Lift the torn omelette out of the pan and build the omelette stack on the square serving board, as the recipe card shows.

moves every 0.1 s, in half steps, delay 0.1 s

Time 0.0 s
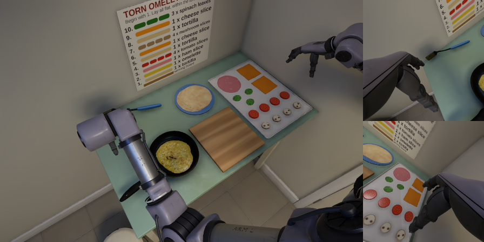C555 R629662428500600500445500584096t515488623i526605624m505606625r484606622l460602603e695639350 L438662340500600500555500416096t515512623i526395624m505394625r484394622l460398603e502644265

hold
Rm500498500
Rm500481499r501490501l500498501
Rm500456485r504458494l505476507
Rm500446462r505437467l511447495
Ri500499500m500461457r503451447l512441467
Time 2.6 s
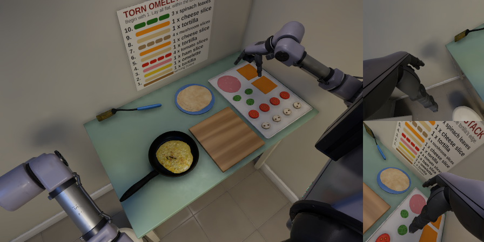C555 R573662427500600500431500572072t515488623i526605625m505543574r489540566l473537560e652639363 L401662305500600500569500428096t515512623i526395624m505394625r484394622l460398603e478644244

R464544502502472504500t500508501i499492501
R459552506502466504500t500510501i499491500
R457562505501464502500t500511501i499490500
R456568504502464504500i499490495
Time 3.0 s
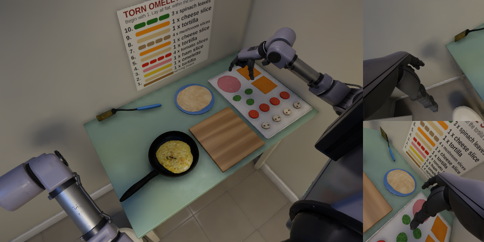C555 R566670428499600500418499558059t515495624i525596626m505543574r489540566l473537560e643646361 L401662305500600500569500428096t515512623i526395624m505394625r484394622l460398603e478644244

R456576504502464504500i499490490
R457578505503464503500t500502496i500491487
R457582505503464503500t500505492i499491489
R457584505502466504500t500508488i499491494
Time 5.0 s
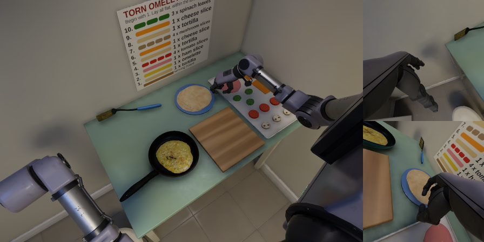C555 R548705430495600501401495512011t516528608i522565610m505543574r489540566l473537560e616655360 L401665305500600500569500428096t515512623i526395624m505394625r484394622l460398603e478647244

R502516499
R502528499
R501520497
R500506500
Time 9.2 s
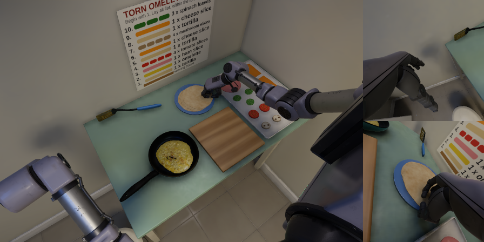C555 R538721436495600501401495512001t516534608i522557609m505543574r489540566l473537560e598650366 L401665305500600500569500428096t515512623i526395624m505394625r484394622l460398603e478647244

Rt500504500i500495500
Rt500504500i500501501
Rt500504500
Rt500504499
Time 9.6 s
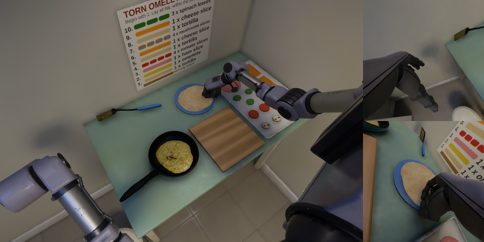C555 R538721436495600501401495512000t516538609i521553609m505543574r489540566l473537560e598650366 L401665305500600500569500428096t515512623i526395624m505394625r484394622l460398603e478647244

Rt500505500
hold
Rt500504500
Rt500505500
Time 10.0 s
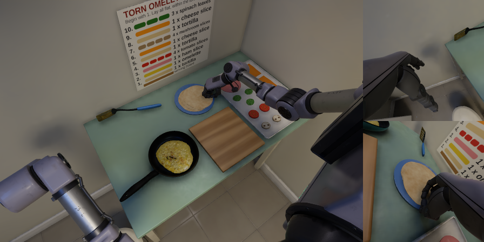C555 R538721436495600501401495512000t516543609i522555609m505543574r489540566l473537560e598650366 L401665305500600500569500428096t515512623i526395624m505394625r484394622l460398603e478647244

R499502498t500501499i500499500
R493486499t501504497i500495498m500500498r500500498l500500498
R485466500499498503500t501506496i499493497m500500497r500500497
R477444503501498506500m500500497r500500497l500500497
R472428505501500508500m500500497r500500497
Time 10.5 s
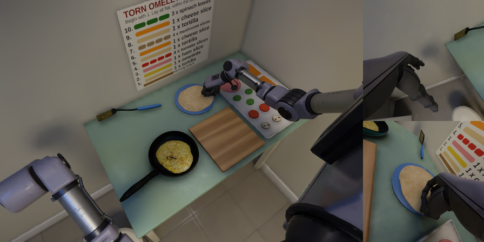C555 R536716436494600501401494511000t515545608i521553609m505543572r489540564l473537558e599650366 L401665305500600500569500428096t515512623i526395624m505394625r484394622l460398603e478647244

R468420503501500513500i500494497m500500497r500500497l500500498
R467412505501500517500m500500497r500500497l500500498
R475410506501500517500m500500497r500500497l500500498
R481410506502500514500m500500497r500501497l500501498
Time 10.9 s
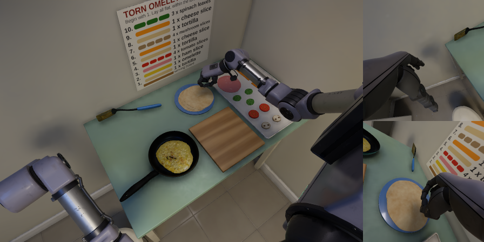C555 R529695437483598502402482511000t515545608i521552609m505544568r489540560l473537555e601651366 L401665305500600500569500428096t515512623i526395624m505394625r484394622l460398603e478647244

R487418505501500513500t502503498i500497498m500500497r500501497l500501498
R493430503500500511500t501501499i500499499r500501499
R496448502m500501500r500501501l500501500
R499466503500500504500t501501499m500500501r500500502
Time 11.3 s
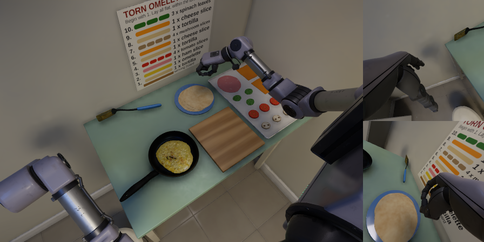C555 R527680438476597503404475511000t515544608i521553609m505544565r488542558l473539553e604650368 L401665305500600500569500428096t515512623i526395624m505394625r484394622l460398603e478647244

R499482503i500499499m500500502r500500502l500500501
Rm500500502l500500501
Rr500500501
Rl500500501
R502504499
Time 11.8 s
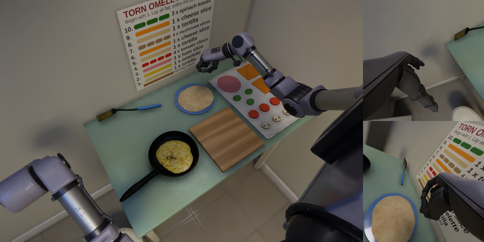C555 R526678438474597503404474511000t515543608i521553609m505544567r488541560l473539554e604649369 L401665305500600500569500428096t515512623i526395624m505394625r484394622l460398603e478647244

R512520497498498496500t500496500i500503500m500500502r500499502l500499502
R525538494499496494500t500488502i501509501m500499505r500499505l500499504
R539556490500496489500t500485502i501511501m500500506r500499505l500499504
R549570488499494487500t500488501i501509501r500500504
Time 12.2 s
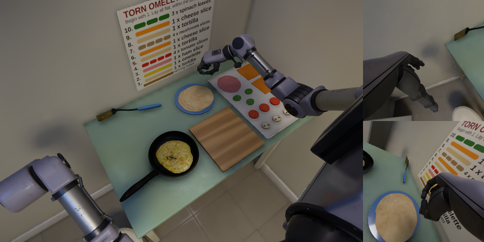C555 R529682438477597503403476510000t515539608i522557609m505544570r489540562l473538557e606650368 L401665305500600500569500428096t515512623i526395624m505394625r484394622l460398603e478647244

R553576486498494486500t500494499i500504500m500500502r500500502
R553574486498494486500t500499499l500500501
R551574487498494486500
R547568487499494487500
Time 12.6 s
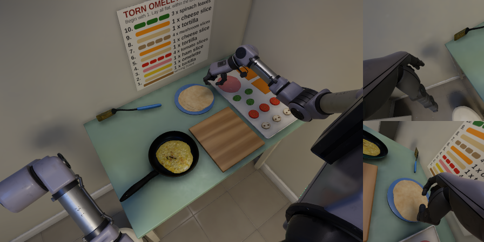C555 R540697435486599501401486506012t515528609i523566610m505544574r489540566l473538559e611652366 L401665305500600500569500428096t515512623i526395624m505394625r484394622l460398603e478647244

R535550491500496489500
R525534494
R512516497500500496500
R506508498
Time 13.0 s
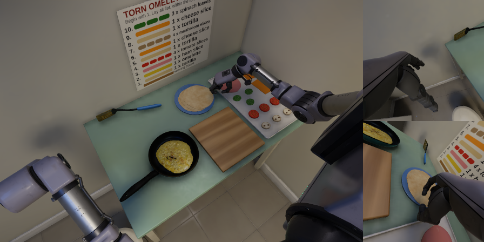C555 R548709433493600500400493503011t515528608i523566610m505543574r489540566l473538560e613653364 L401665305500600500569500428096t515512623i526395624m505394625r484394622l460398603e478647244

R500502500
hold
hold
R496500502
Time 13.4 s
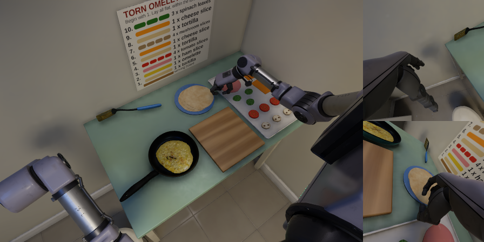C555 R549710433495600500400495503011t515528608i523566610m505543574r489540566l473538560e613653364 L401665305500600500569500428096t515512623i526395624m505394625r484394622l460398603e478647244

R485510511
R471524519
R462532523
R464536522
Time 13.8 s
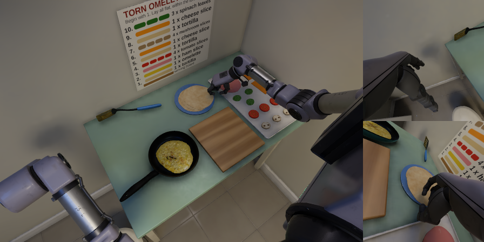C555 R545713435495600500400495503011t515528608i523566610m505543574r489540566l473538560e608652366 L401665305500600500569500428096t515512623i526395624m505394625r484394622l460398603e478647244

R473534514
R489526505
R497522499
R500514500
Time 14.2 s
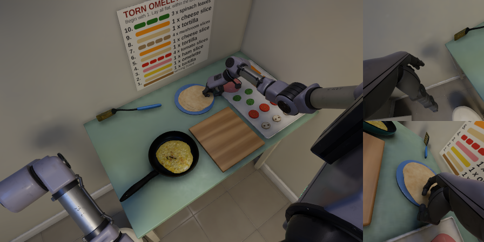C555 R540720438495600500400495503011t515528608i523566610m505543574r489540566l473538560e598647370 L401665305500600500569500428096t515512623i526395624m505394625r484394622l460398603e478647244

hold
R502504499i500500501
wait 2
Rt501504500i500498501
Rt500505500i499496501
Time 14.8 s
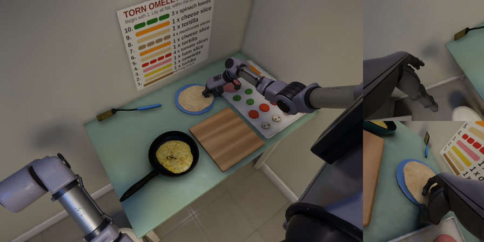C555 R540721438494600500400494503011t515528608i522564609m505543574r489540566l473538560e597647370 L401665305500600500569500428096t515512623i526395624m505394625r484394622l460398603e478647244

Rt500504500
Ri500495500
Rt500502500i499495500
Rt500502500
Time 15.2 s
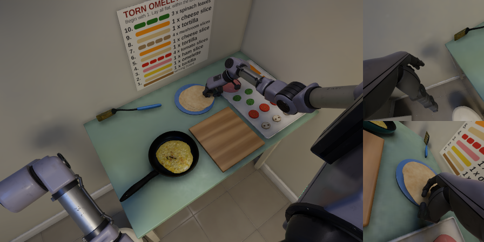C555 R540721438494600500400494503003t515533609i522559609m505543574r489540566l473538560e597647370 L401665305500600500569500428096t515512623i526395624m505394625r484394622l460398603e478647244

Rt500503500i500496501
Rt500504500i499496501
Rt500504500i499496501
Rt500504499i500500501
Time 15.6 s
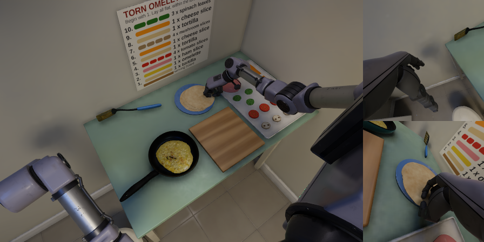C555 R540720438494600500400494503000t515536609i522555609m505543574r489540566l473538560e597647370 L401665305500600500569500428096t515512623i526395624m505394625r484394622l460398603e478647244

Rt500505499i500501500
hold
Rt500504500
Rt500504500
Rt500504500
Rt500505499
Rt501501499
Rt501503498i500496499m500500499r500500499l500500499
Rt501506496i499494497m500500497r500500497l500500497
Rt501507496i499494497
Rm500500497r500500497l500500497
Rm500500497r500500497
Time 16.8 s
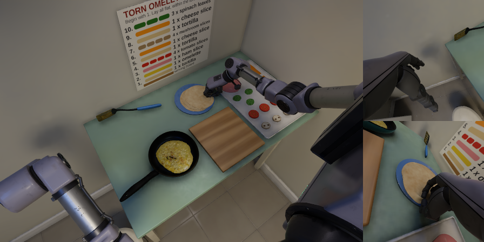C555 R540721438494600500400494503000t515542608i522555609m505543571r489540563l473538557e597647370 L401665305500600500569500428096t515512623i526395624m505394625r484394622l460398603e478647244

Rm500500497r500500497l500500498
Rm500500497r500500497l500500498
Rm500500497r500501497l500501498
R499496498m500500497r500501497l500501498
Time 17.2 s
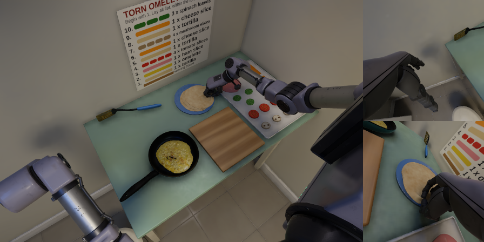C555 R540721438494600500400494503000t515542608i522555609m505544567r489540559l473538554e597647370 L401665305500600500569500428096t515512623i526395624m505394625r484394622l460398603e478647244

R495478498m500500497l500501498
R487456499501498502500r500501498l500501498
R478436500501500506500m500501498
R474424500500500511500r500501499l500501499
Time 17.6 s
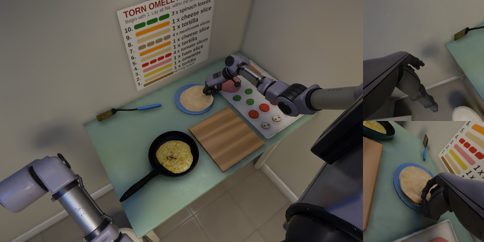C555 R538714438494600500400494503000t515542608i522555609m505544564r488542556l472539552e599648369 L401665305500600500569500428096t515512623i526395624m505394625r484394622l460398603e478647244

R470416500500500515500m500501499
R470410502499500518500r500501500
R476406504499500518500
R484414504499500513500
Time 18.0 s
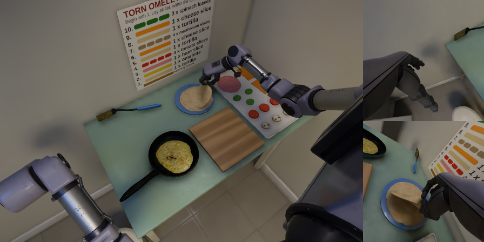C555 R532696438483598501402483503000t515543608i522555609m505545563r488543556l472540551e602649369 L401665305500600500569500428096t515512623i526395624m505394625r484394622l460398603e478647244

R491424504500500511500
R493440503499500509500
R496454502499498507500
R496472502
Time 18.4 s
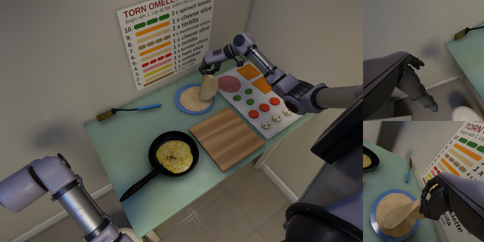C555 R529680439476597501403476503000t515543608i522555609m505545563r488543556l472540551e605648371 L401665305500600500569500428096t515512623i526395624m505394625r484394622l460398603e478647244

R498488501501500502500
hold
hold
hold
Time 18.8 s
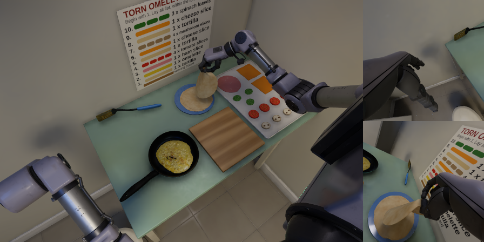C555 R529678439474597501403474503000t515543608i522555609m505545563r488543556l472540551e606647372 L401665305500600500569500428096t515512623i526395624m505394625r484394622l460398603e478647244

hold
hold
R501498482498496501500
R502496460497492499500
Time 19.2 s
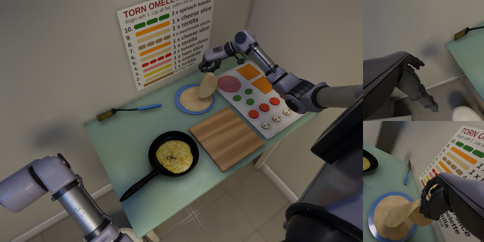C555 R529678438474597501403474502000t515543608i522555609m505545563r488543556l472540551e606647372 L401665305500600500569500428096t515512623i526395624m505394625r484394622l460398603e478647244

R505496435497488499500
R505494420497484499500
R506494402497482499500
R506494395496480500500
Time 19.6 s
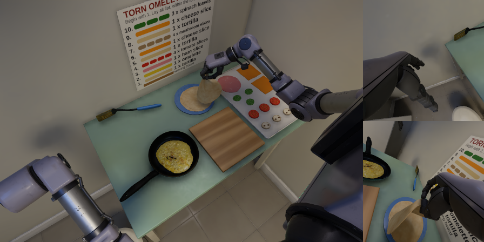C555 R530677424475597497403475494000t515543608i522555609m505545563r488543556l472540551e611651366 L401665305500600500569500428096t515512623i526395624m505394625r484394622l460398603e478647244

R506496391496478500500
R507498388496476500500
R505502389495476498500
R505502389495478498500
